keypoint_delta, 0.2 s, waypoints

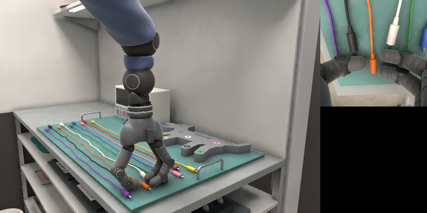R -40 323 607, 4 100 -6, 86 0 51, 20, tips 0 -22 158, 15 20 159, -15 20 160. Base. Camera 1230, 0 19 98, 100 0 0

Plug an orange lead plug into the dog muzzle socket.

R498503504495500496503501501t500500500i500501502m500500500 B500500500
